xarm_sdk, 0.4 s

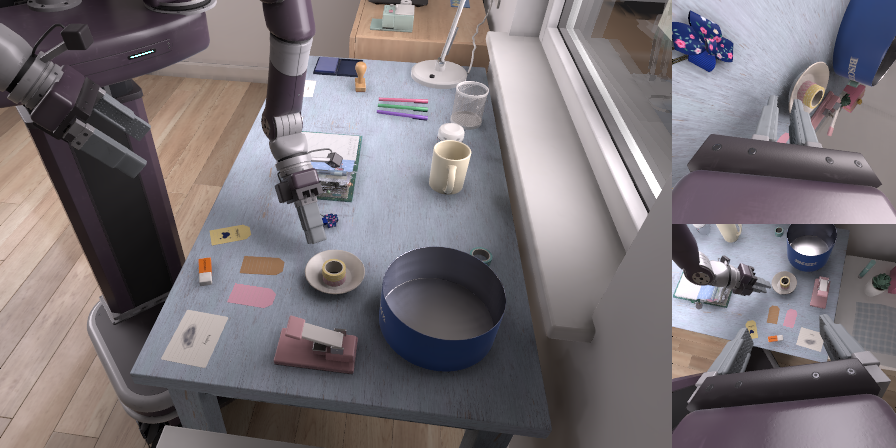R 374 -32 316, 33 60 -73, 91 -40 8, 94. L 428 227 41, 66 -14 -74, 72 -16 67, 20. Camera 1008 -173 706, -59 45 -67, 60 80 1
right.set_servo_cartesian([373.6, -31.9, 315.5, 173.8, -42.5, 70.4])
right.set_gripper_position(850)
left.set_servo_cartesian([428.2, 227.0, 41.5, 137.7, -0.4, 77.8])
left.set_gripper_position(184)

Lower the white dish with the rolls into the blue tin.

right.set_servo_cartesian([373.7, -31.9, 315.5, 173.8, -42.5, 70.4])
left.set_servo_cartesian([450.4, 224.5, 26.3, 137.7, -0.4, 77.8])
